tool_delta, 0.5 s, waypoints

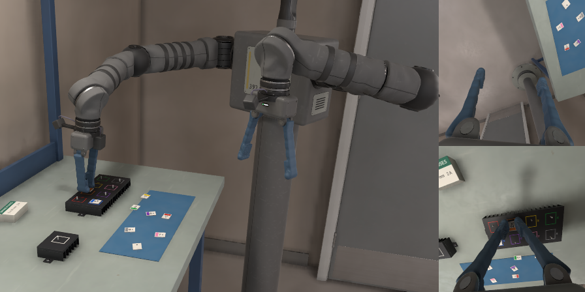R -333 507 1079, -7 100 1, 19 0 98, 14. L 128 346 905, 0 100 0, -69 0 72, 124. Camera 1404, 2 32 95, 100 -6 0

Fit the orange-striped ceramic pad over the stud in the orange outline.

R500500507500500500496
